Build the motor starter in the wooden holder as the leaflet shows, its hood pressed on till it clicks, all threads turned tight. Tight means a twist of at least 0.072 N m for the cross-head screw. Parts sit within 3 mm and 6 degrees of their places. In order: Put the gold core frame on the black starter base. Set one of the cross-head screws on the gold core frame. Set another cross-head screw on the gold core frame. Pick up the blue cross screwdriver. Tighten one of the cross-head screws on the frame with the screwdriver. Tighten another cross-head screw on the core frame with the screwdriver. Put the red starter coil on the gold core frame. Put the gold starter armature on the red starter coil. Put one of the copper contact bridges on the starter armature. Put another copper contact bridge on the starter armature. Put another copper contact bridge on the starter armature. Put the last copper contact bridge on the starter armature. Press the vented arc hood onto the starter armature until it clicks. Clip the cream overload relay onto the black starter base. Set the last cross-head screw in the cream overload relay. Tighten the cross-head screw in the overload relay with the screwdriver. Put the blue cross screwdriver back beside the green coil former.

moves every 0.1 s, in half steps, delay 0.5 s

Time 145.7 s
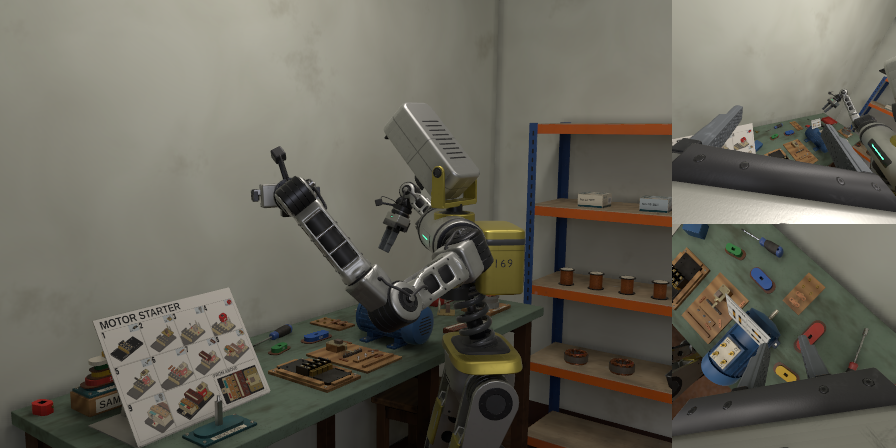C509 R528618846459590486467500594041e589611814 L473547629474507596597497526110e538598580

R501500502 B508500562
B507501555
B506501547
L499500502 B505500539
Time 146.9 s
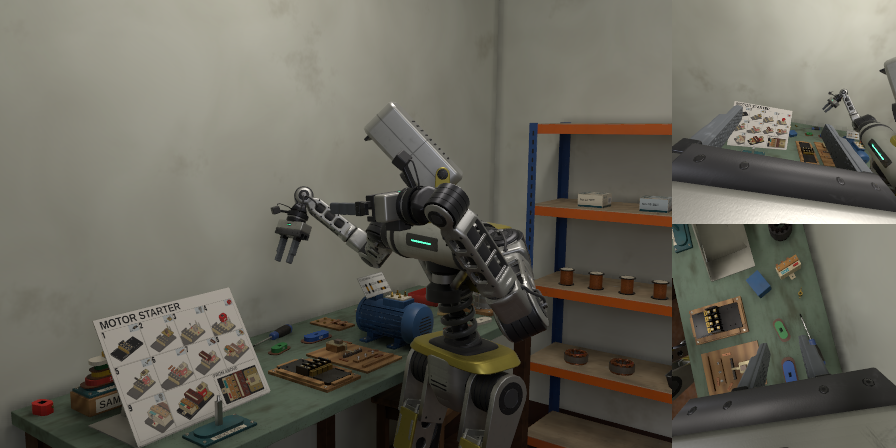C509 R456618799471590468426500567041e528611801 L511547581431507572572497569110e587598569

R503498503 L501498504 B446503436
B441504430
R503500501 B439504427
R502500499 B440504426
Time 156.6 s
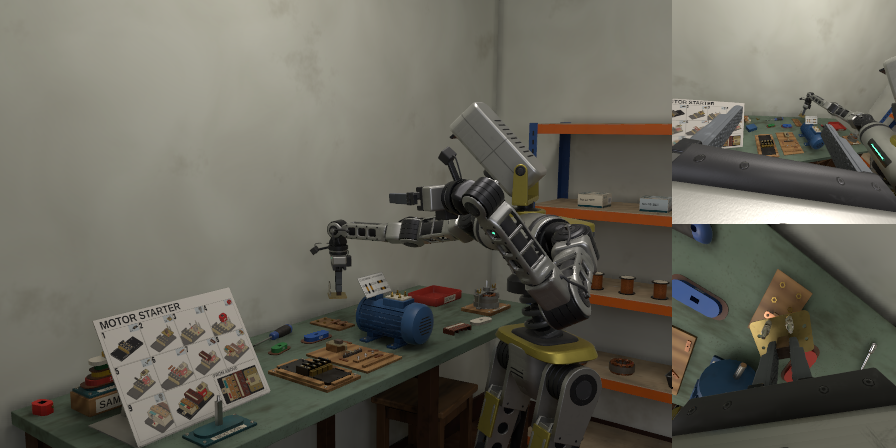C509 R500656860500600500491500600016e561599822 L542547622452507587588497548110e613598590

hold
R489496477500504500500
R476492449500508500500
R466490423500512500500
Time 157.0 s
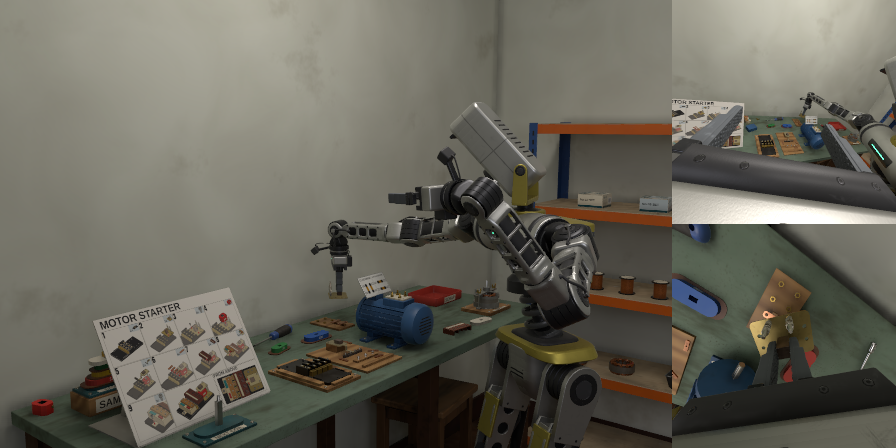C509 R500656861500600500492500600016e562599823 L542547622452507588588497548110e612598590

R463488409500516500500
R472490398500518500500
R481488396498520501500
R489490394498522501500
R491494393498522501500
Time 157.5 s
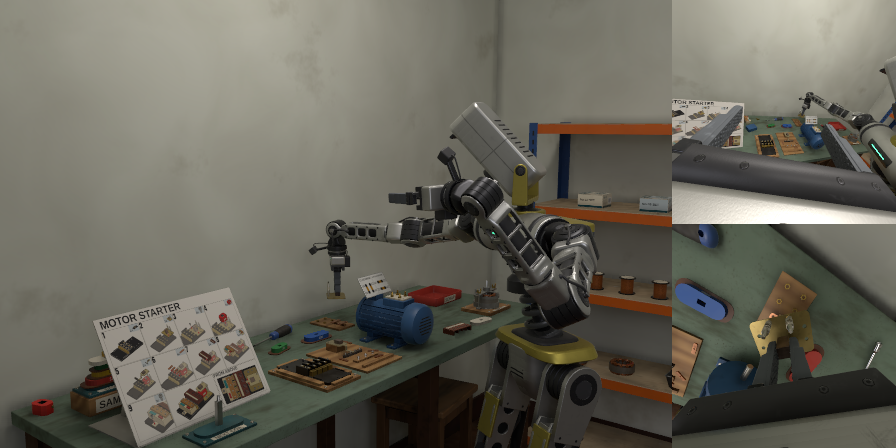C509 R497655854500600500495500600016e562600823 L542547622452507588588497548110e612598590

R489498392499522498500e484532476
R482502393499520498500
R478506393500520500500
R477510396500520500500
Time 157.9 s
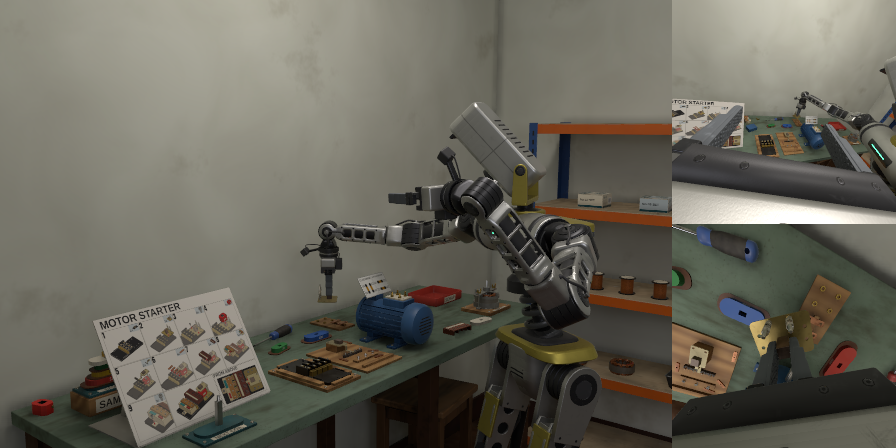C509 R491653830500600500511500599016e563603822 L542547622452507588588497548110e612598590

R477512396500520500500
R477516396498520501500
R478522398498520501500
R476526398500518500500
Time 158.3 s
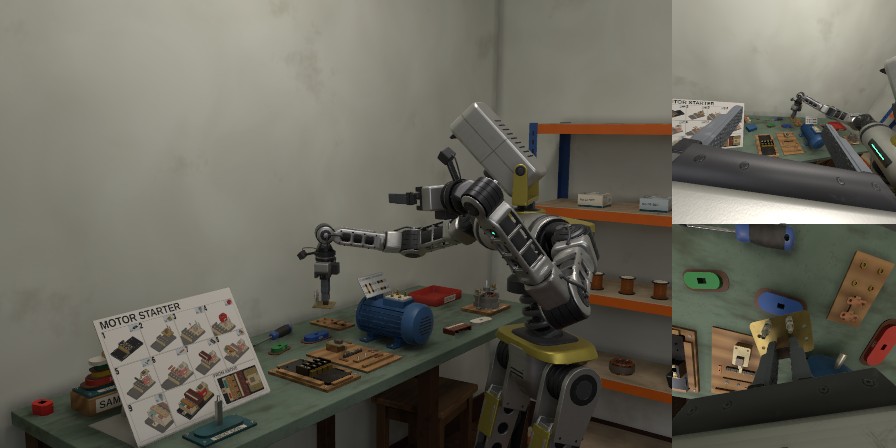C509 R488654807501600500526499597016e558609816 L541547622452507588588497548110e612598590

R476528398500518500500
R476530398501518502500
R478534402501520502500e475522423
R478536402500520500500
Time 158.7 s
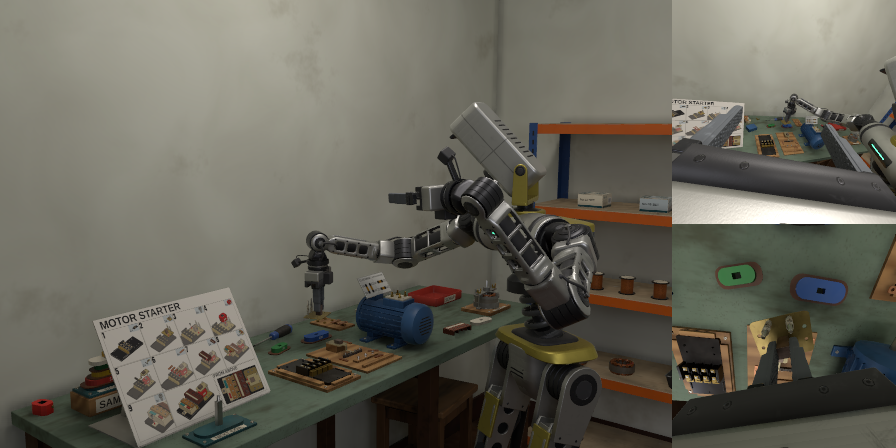C509 R483657785501600500540500592016e551615805 L542547622452507588588497548110e612598590

R478538402498518501500
R479536404498516501500
R483530422500514500500
R489520443501510502500
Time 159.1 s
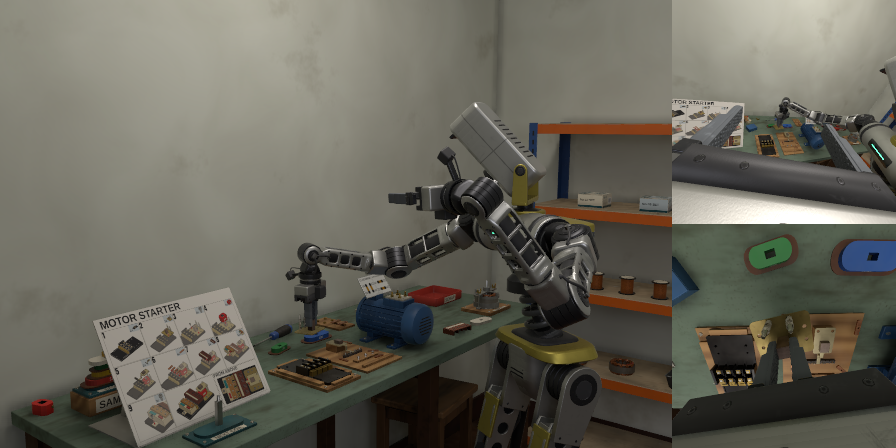C509 R478663766500600500551500586016e544620789 L542547622452507588588497548110e612598590

R493512468501506502500
R497506484500504500500
hold
hold
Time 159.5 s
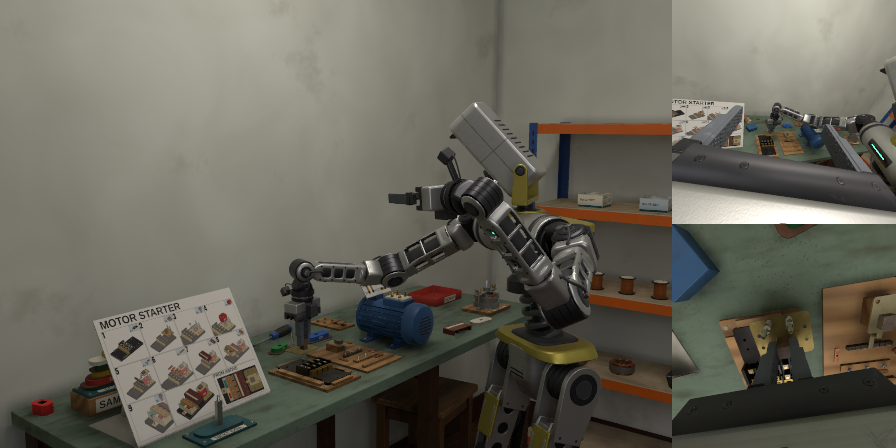C509 R473672744501600500562500578016e539620773 L542547622452507588588497548110e612598590

hold
hold
hold
R498502501
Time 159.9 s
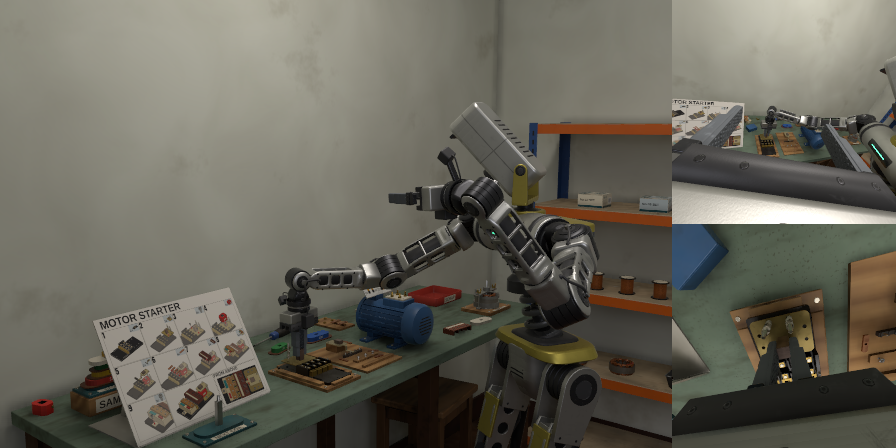C509 R472674739501600500565500576016e538620768 L542547622452507588588497548110e612598590

R498504501501498502500
R499508498
R500512500
R500516500
R500516500
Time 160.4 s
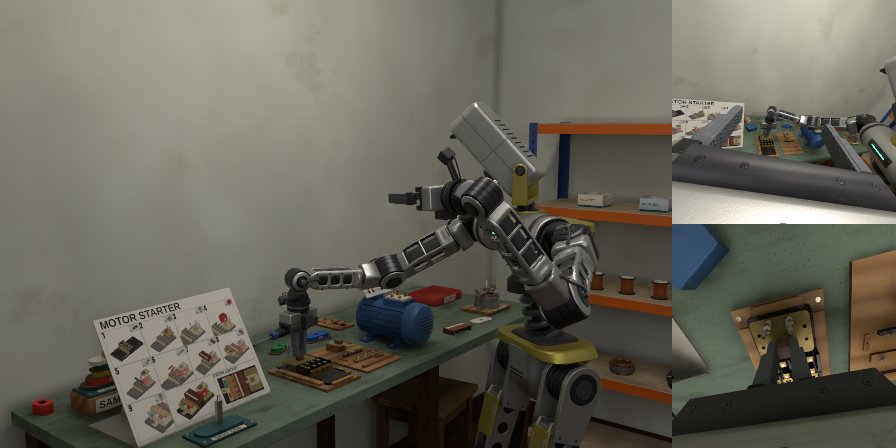C509 R472674739500600500565500576016e538620768 L542547622452507588588497548110e612598590

R500510500
hold
hold
R500504500500500500514
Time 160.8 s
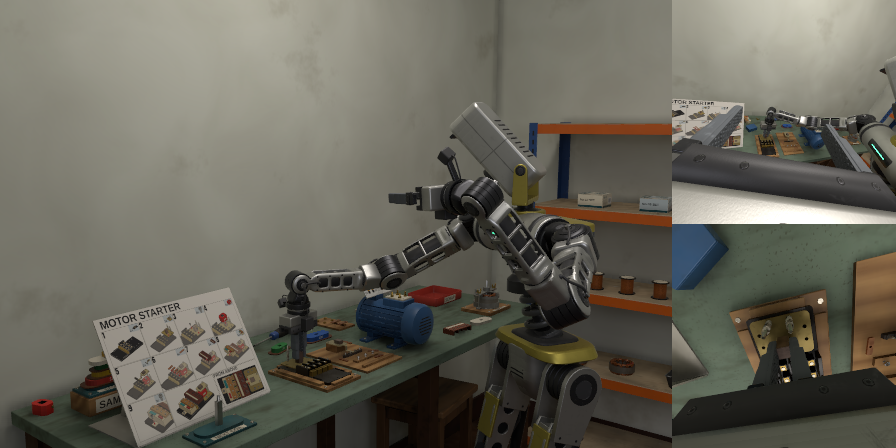C509 R472676739500600500564500576016e538620768 L542547622452507588588497548110e612598590

hold
hold
hold
R501496502
R500484500
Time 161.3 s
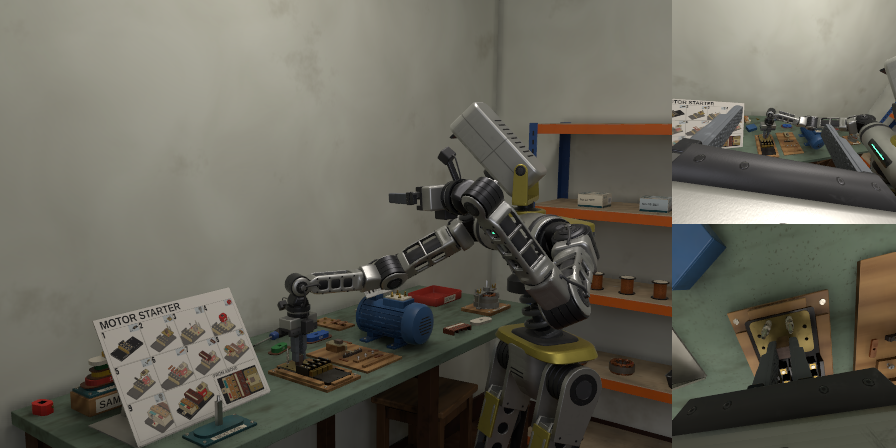C509 R472677739500600500564500576025e538620767 L542547622452507588588497548110e612598590

R500468500
R499448498
R500440500e491480518
R500446500
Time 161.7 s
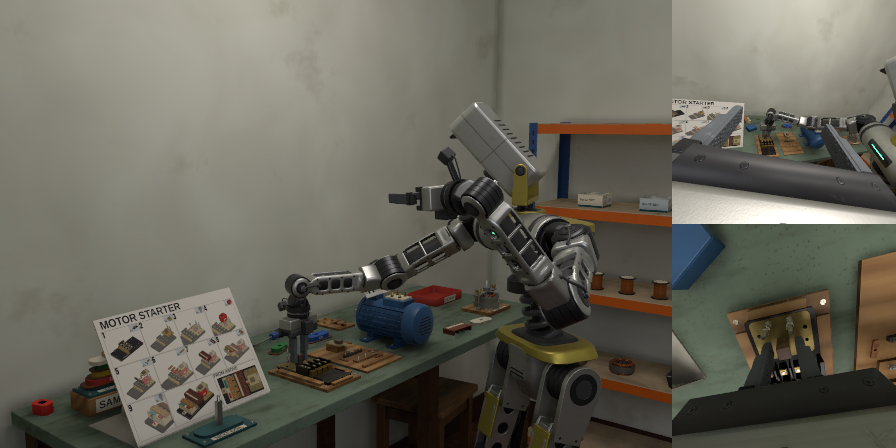C509 R472677739500600500564500577030e539620768 L542547622452507588588497548110e612598590

R500458500
R499476498
R500492500
hold
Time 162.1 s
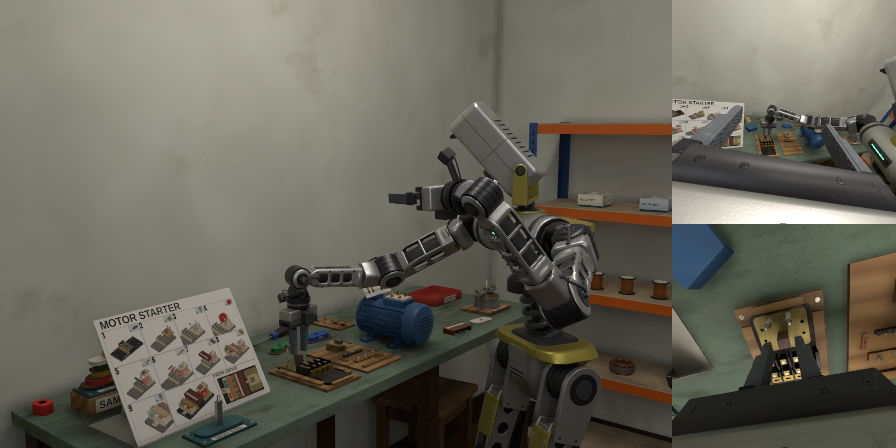C509 R472668739499600500564500577030e537618770 L542547622452507588588497548110e612598590

hold
R519494511503486507500
R539488521509472514497e524516573
R560486529511460519500
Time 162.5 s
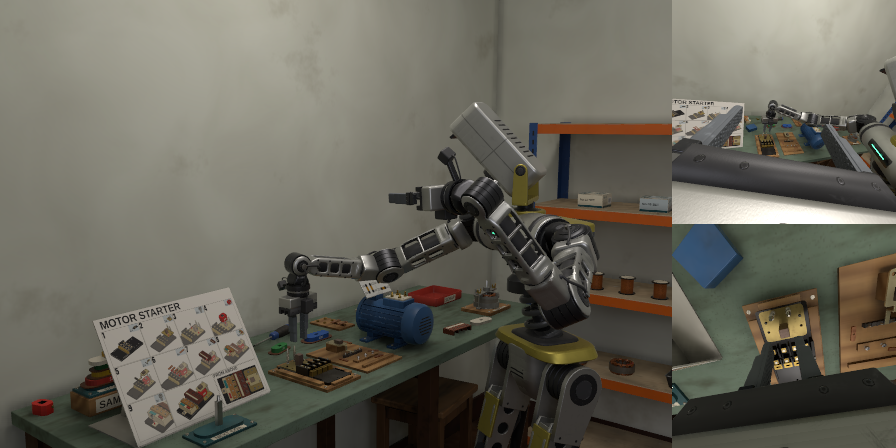C509 R472662739500600500564500576030e536616771 L542547622452507588588497548110e612598590

R571486533513454523500
R578492534512448525500
R578496534508446527495
R580506533505446529500
R579512531503446530500
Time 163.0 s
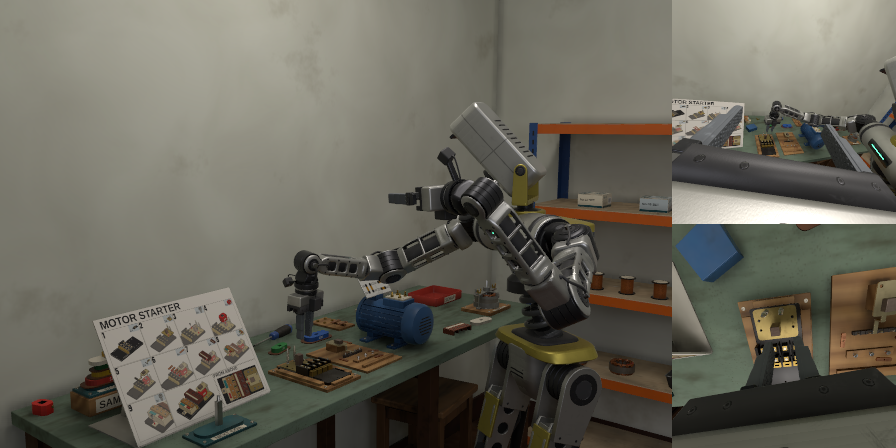C509 R479660743490599504550501587027e541619784 L542547622452507588588497548110e612598590

R579522531501446530500
R577526527499448529500
R568524521496456524500
R551520513495466518500
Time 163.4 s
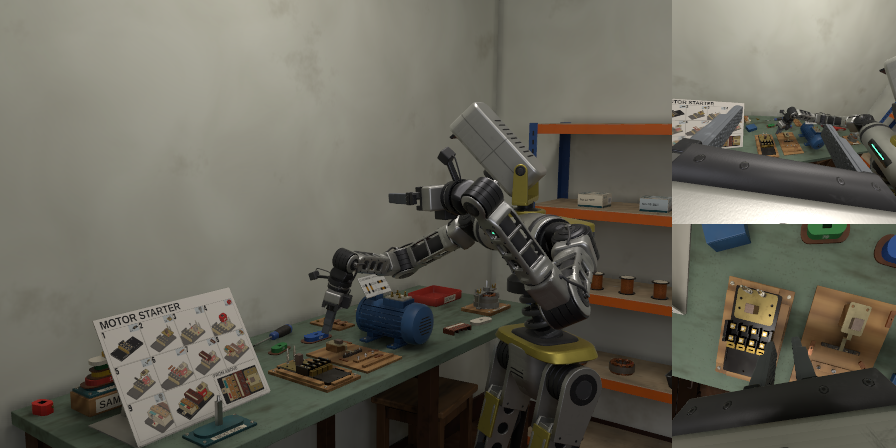C509 R496660750468595503514501599022e555619806 L542547622452507588588497548110e612598590

R530514508498480510500
R515508504499490503500
R504502500498496501500
hold
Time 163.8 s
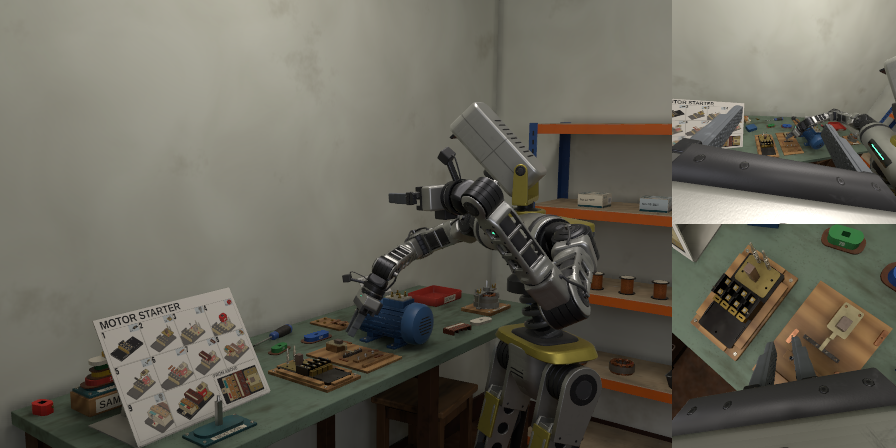C509 R512664755450586488477500597022e570604826 L542547622452507588588497548110e612598590

R500500500
hold
hold
R497518499
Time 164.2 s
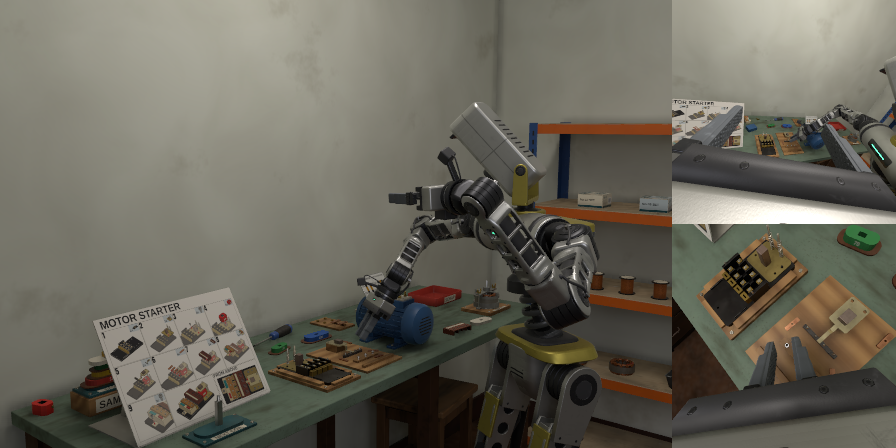C509 R516666756447583481467500594022e573597829 L542547622452507588588497548110e612598590

R495534498
R492548497
R489550496
R491544495
R494534496502500499500
R495524498
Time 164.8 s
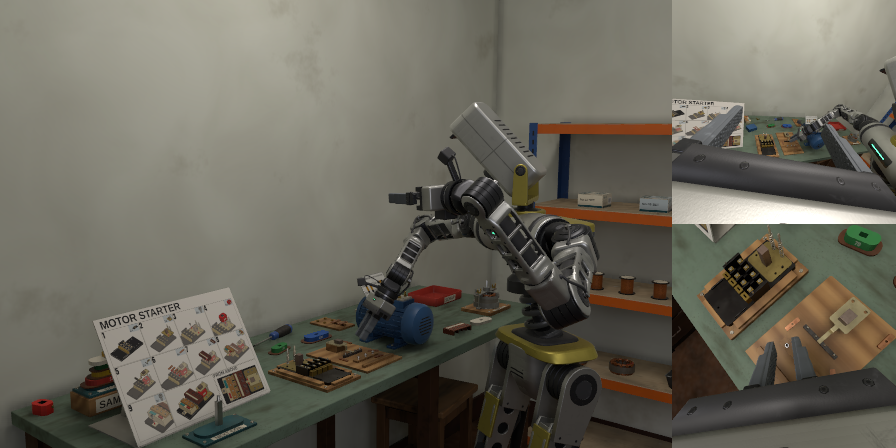C509 R516669756447583481467500594022e573600828 L542547622452507588588497548110e612598590

R497514499
R498506501
hold
hold
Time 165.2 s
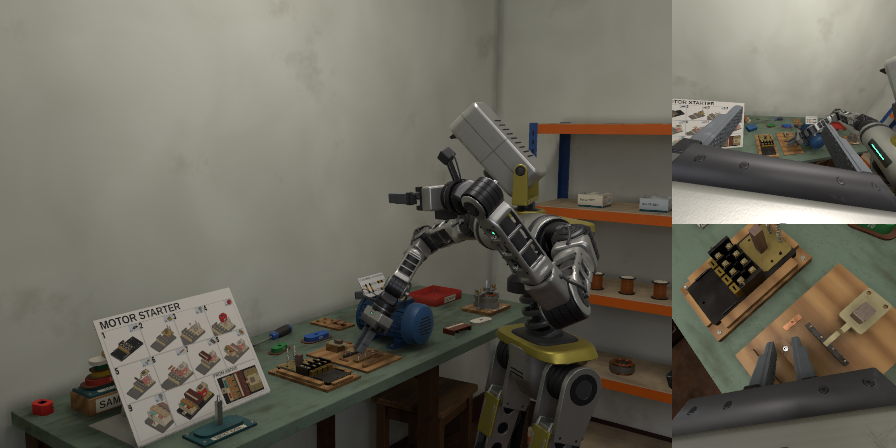C509 R514678755447583481467500594022e573608826 L542547622452507588588497548110e612598590

hold
R499500498498500501500
hold
hold
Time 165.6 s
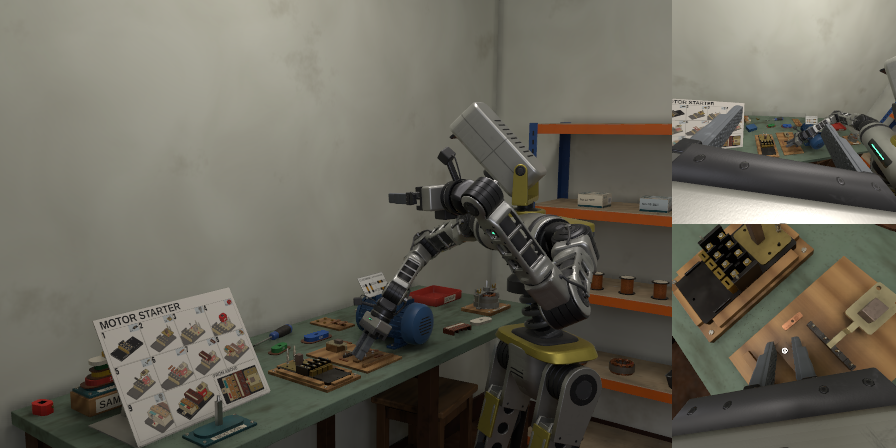C509 R513681755448583482467500594022e573610825 L542547622452507588588497548110e612598590

hold
R500500500501500502496
hold
R500500500500500500496
hold
R500500500500500500496
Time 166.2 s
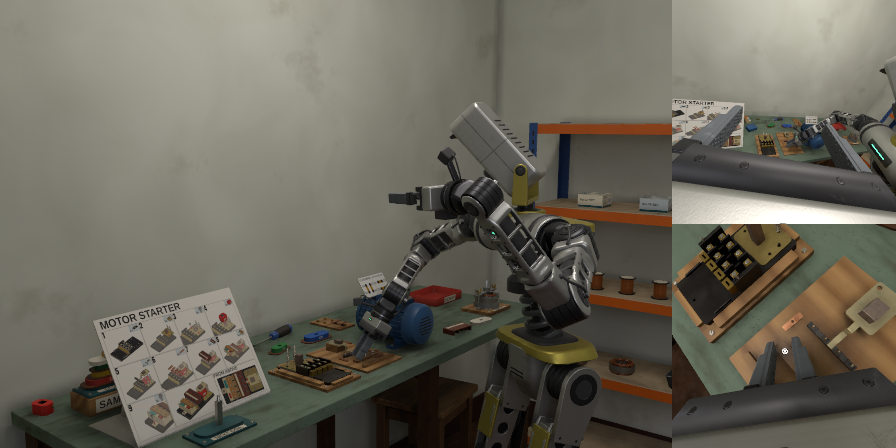C509 R513681755447583482467500594022e574610825 L542547622452507588588497548110e612598590

hold
R500500500500500500497
hold
R500500500500500500497
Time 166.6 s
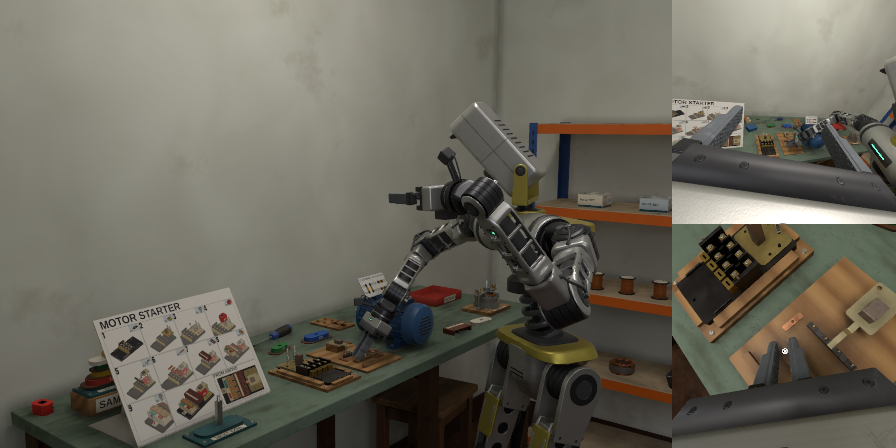C509 R513681755447583482467500594011e574610825 L542547622452507588588497548110e612598590

hold
hold
hold
R500492500
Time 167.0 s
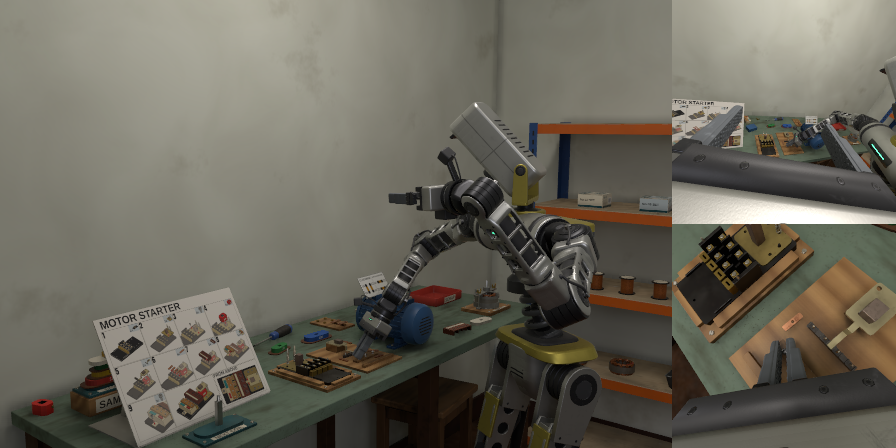C509 R513681755447583482467500594008e574610825 L542547622452507588588497548110e612598590

R500480500
R497466499
R488458494500496500500
R459460480500486500500
R430466465500478500500
R414474455499474498500
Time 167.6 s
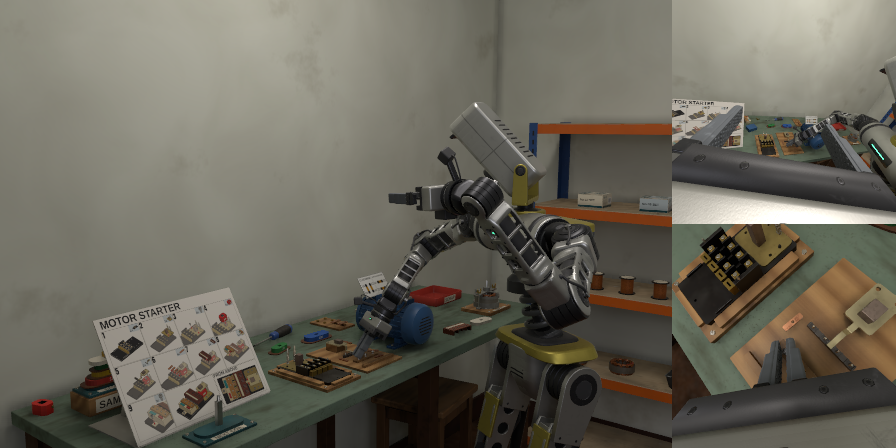C509 R513679755447583482467500594008e573609826 L542547622452507588588497548110e612598590

R411480454499472498500
R411486454500470500500
R411490452499470503500
R411492452499470503500
